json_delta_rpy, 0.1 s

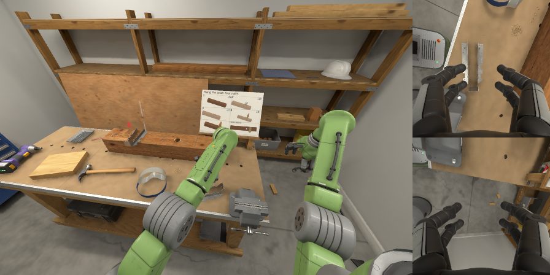R 531 -428 265, 26 0 -97, 97 0 26, 70, tips 18 -43 146, 18 43 146, -18 43 146, -18 -43 146. L 554 -31 174, 12 26 -96, 98 14 16, 56, tips 18 36 147, 18 -36 146, -18 -36 146, -18 36 146. Base. Camera 119 -6 744, 78 -4 -62, -5 -100 0

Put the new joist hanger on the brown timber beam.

{"right": {"grip": 0.56}, "left": {"position": {"x": -2.3, "y": -3.5, "z": -15.2}, "rotation": {"roll": 0.0, "pitch": 2.0, "yaw": -0.3}}}
